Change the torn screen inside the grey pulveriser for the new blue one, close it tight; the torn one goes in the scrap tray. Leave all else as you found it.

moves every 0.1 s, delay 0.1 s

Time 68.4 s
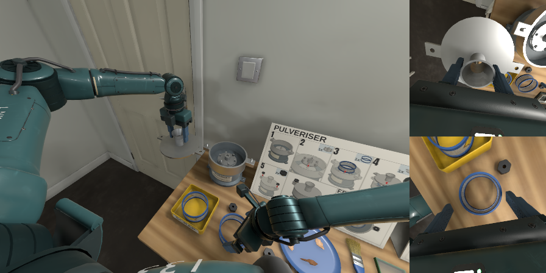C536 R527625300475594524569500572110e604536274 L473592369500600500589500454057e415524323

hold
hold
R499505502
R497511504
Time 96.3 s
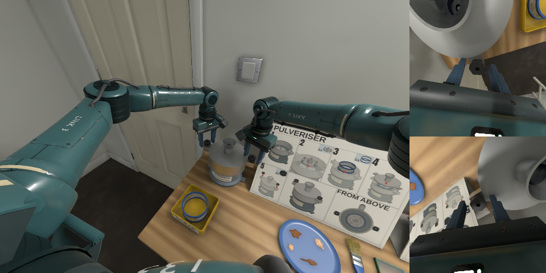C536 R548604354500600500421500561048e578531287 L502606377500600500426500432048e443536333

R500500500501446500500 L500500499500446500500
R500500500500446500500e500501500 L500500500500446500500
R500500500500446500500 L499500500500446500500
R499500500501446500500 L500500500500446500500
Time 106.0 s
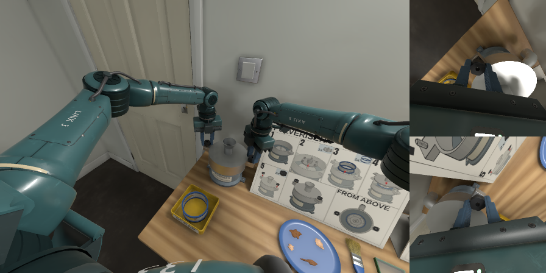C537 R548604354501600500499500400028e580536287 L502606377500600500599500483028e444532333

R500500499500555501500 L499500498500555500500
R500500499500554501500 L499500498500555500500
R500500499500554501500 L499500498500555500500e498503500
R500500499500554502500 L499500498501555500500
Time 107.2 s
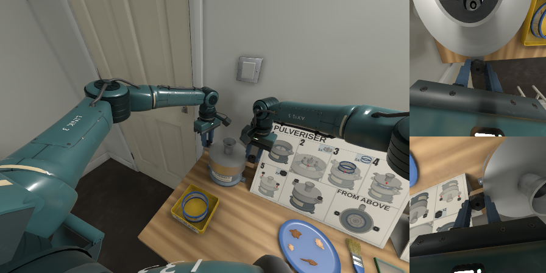C536 R548604354501600500433501574028e577531287 L502606377500600499416499445028e443536333

R500500499500554501500 L499500500501555500500
R500500499500554501500 L499500500501554500500
R500500499500554501500 L499500500501554499500e497500500
R500500499500554501500 L499500500501554499500
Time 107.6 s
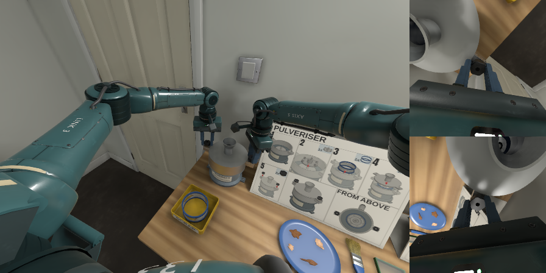C536 R548604354501600500508500600028e576529288 L502606377500600500403500525028e443537333

R500500499500551501500 L499500500501550500500
R500500499500532501500 L500500500500531500500
L500500500500511500500
hold
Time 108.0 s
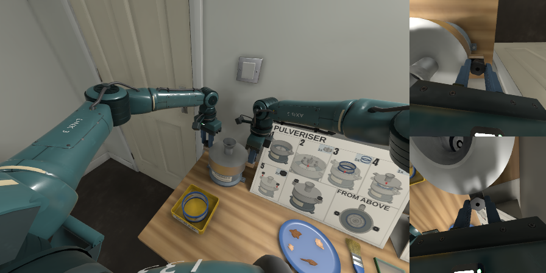C536 R548604354501600500555500584028e575528288 L502606377500600500426500568028e443538333

hold
R500500499500499501520 L500500499500499500520
R500500499500497501500 L500500499500497500500
R500500500500493501500 L500500500500494500500
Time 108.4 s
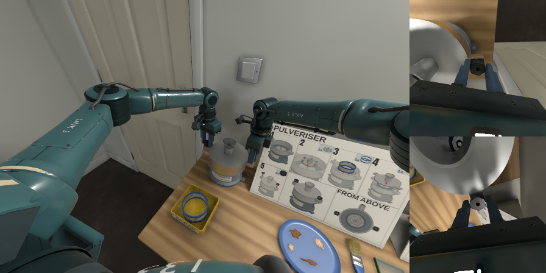C536 R548604354500600500553500585042e575528288 L502606377500600500425500566040e442538333

R499500500500487500500 L500500500500488500500
R499500500501471500500 L500500500500471500500e501497500
R500500500501454500500e502501500 L500500500500454500500
R500500500500447500500 L500499500500447500500
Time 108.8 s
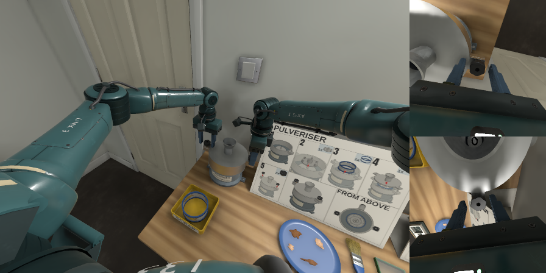C536 R548604354500600500502500600048e576528287 L502606377500600500402500519048e443537333

R499499501500446500500 L500499500500446500500
R500500500500446500500 L500500500500446500500e500495499
R501501500501446500500 L500500500500446500500
R501500500501446499500 L500500500500446500500
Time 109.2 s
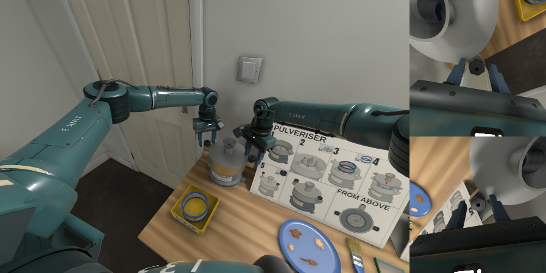C536 R548604354500600500435500576048e578531287 L502606377500600500414500449048e443535333

R500500500501446499500 L500501500500446500500e501498500
R499500500500446500500 L500500500500446500500
R500500500500446500500 L500499500500446500500e502495500
R500500500501446500500 L500500500500446500500
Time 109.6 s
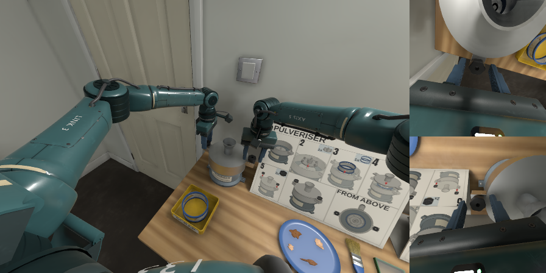C536 R548605354500600500400500504048e579533287 L502606377499600500480500402048e443535333

R500500500501446500500 L500500500500446500500
R500500500500446499500 L500500500499446499500e501497500
R500500500500446499500 L500500500500446499500
R499500500501446500500 L500500500500446500500
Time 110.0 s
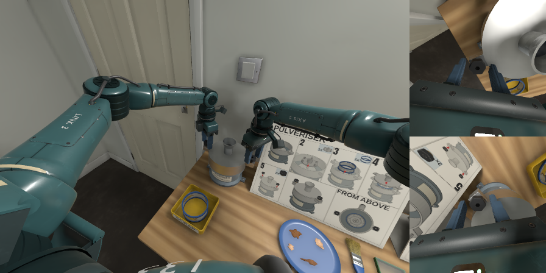C536 R548604354500600500430500429048e579535287 L502606377500600500558500419048e443533333

R500500500501446500500 L500500500499446500500e502497500
R500500500500446500500 L500500500499446500500
R500500500500446500500 L500500500500446500500e503494500
R500500500500446500500 L500500500500446500500
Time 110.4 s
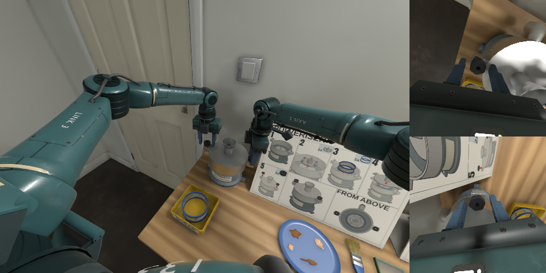C536 R548604354500600500505500400048e580537287 L502606377500600500599500488048e444532333

R500500500501446499500 L501499500500446500500
R500500500501446499500 L500500500500446500500e501495499
R500500500500446500500 L500500500500446500500
R500500500500446500500e499501501 L500500500500446500500
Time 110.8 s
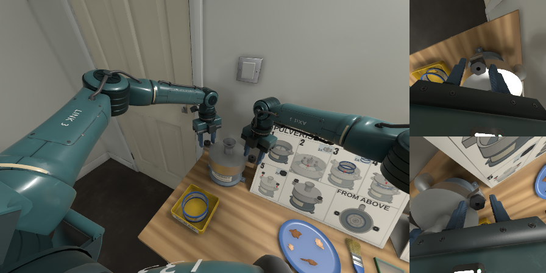C536 R548604354500600500577500436048e581538287 L502606377500600500576500565048e445530333

R500500501501446499500 L500500500500446500500
R500500501501446499500 L500500500500446500500e504493499
R500501500500450500460 L500500500500449499460
R500500500500470500460 L500500500500469500460
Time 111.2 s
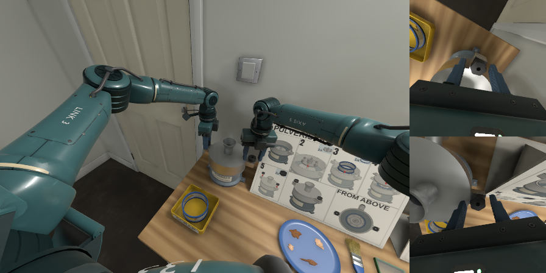C536 R548605354500600500599500511043e581539287 L502606377500600500505500600045e446527332

R500499500500492500460 L500500500500492500460
R500500500500504500466 L500500500500505500464
R500500500500513500500 L500500499500513500500
R500500500500529500500 L500500499500529500500
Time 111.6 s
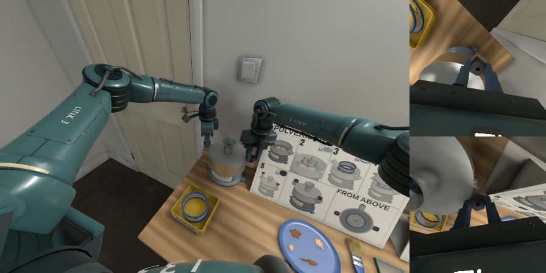C536 R548605354500600500599500510028e581539287 L502606377500600501506499600028e446528332

R500500500500544500500 L500500499500545500500e497503500
R500500500499551500500 L500500499500552500500
R500500500499552501500 L500500499500553500500
R500500500500552501500e499494500 L500500498500554500500e499503501
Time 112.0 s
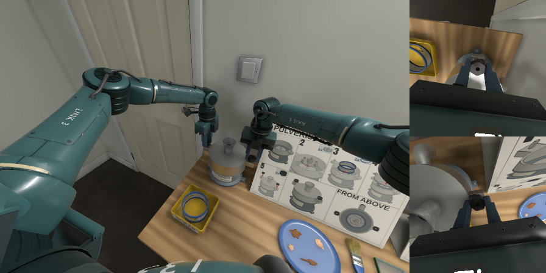C536 R548605354500600500581500442028e580538287 L502606377500600500570500571028e445530333

R500500500500552501500 L500500498500554500500
R500500499500552501500 L500500498500553500500
R500500499499552501500 L500500498500553500500e498503500
R500500499499552501500 L499500498501554500500
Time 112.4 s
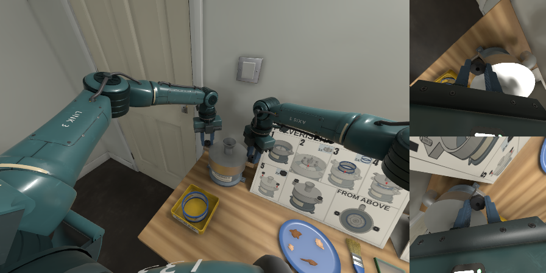C537 R548604354500600500515500401028e580536287 L502606377500600500600500499028e445531333

R500500499500552501500 L499500498501554500500
R500500499500552501500 L499500498500554500500e498502500
R500500499499552501500 L499500498500554501500
R500500499499552501500 L499500498500553501500
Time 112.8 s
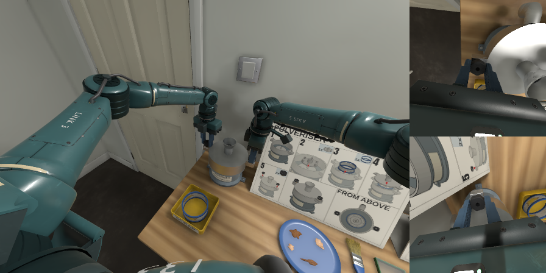C536 R548604354501600500440501420028e579535287 L502606377500600500568499427028e444533333

R500500499499552501500 L499500499500553501500
R500500499500553501500 L499500499501554500500e498501500
R500500499500553501500 L499500499501554500500
R500500499499552502500 L499500499501553501500
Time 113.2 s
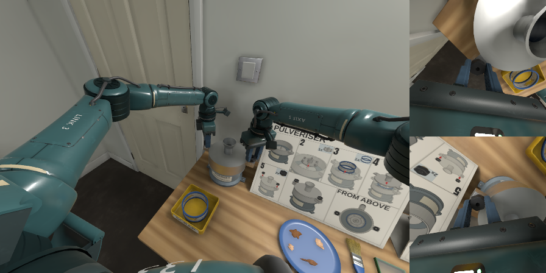C536 R548604354501600500401501488028e579533287 L502606377500600499494499400028e443535333

R500500499500552502500 L499500499501553500500e498501500
R500500499500552501500 L499500499501554500500
R500500499500553501500 L499500499501555500500
R500500499500554501500e497493500 L499500499501556500500
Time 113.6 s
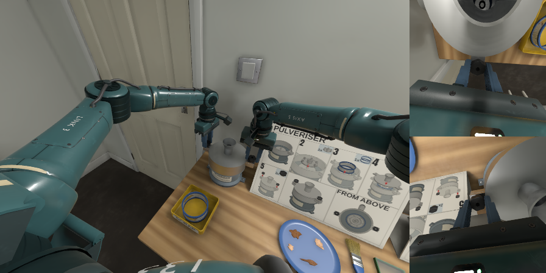C536 R548605354501600500420500560029e578532287 L502607377500600500426500433028e443536333

R500500499499552501500 L499500499501553500500e498500500
R500500500499533501500 L499500499500534500500
R501500500500513500500 L499500499
L499500499500504501500
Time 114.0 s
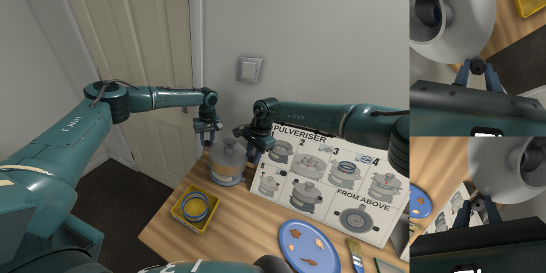C536 R547605354500600500458500591030e577530288 L502606377500600500403500475030e443536333

hold
R501500500500501500520 L499500499500502500520
hold
hold
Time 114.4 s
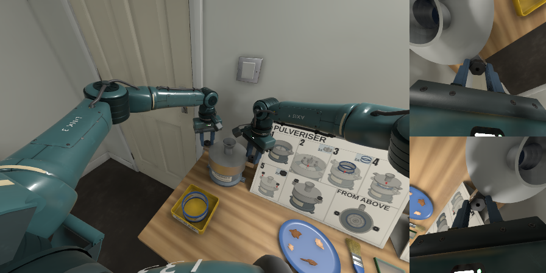C536 R548605354500600500459500591042e577530288 L502606377500600500403500476042e442536333

hold
R500498500 L500498500
R500489500 L500489500
R499478498 L499478499
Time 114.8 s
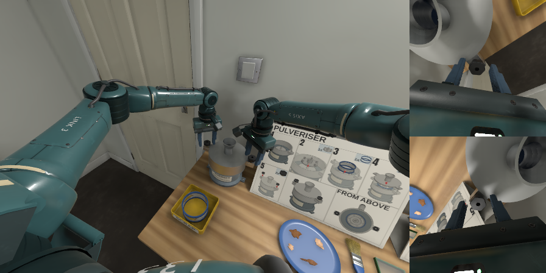C536 R548601354500600500459500591050e577529287 L502603377500600500403500477050e442535333

R497470489 L493469493
R495467479500499500530 L484467486500500500530
R491476467 L475475477
R489488457 L468486470e458488488
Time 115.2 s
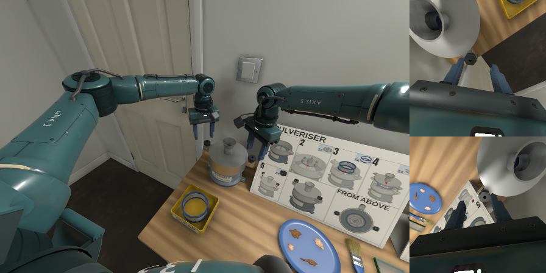C536 R545590345500600501458500591061e583518282 L495592371500600501403501477064e432530331

R489494453 L465493468
R489495453 L465494468
R488496454 L465495468499500501500
R489496456 L467495470
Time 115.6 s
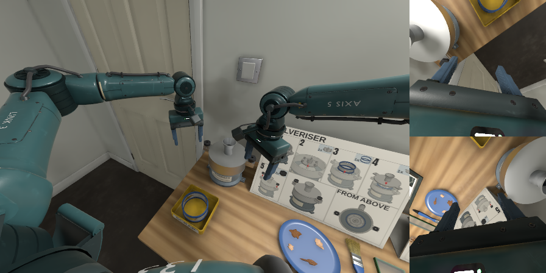C536 R541588324500600501458499591080e591508275 L480588357500600501403500477080e413528323

R491497464 L474496475
R494498475 L481497482
R497499487 L490499491
hold
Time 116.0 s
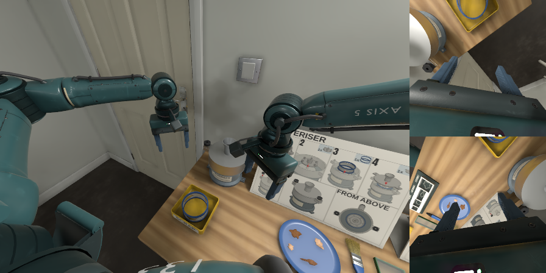C536 R538587313500600501458499591080e593504271 L472587349500600500403500477080e403529317

hold
R500501501499500500500
hold
R500500500
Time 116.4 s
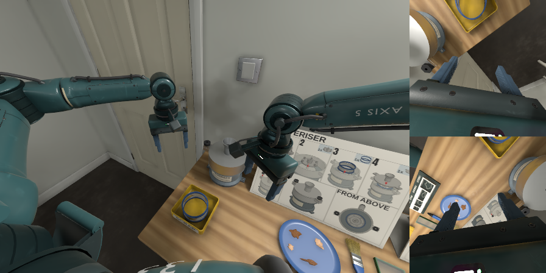C536 R538587313500600500458500591080e593504271 L472587349500600500403500477080e404529317

hold
hold
hold
hold
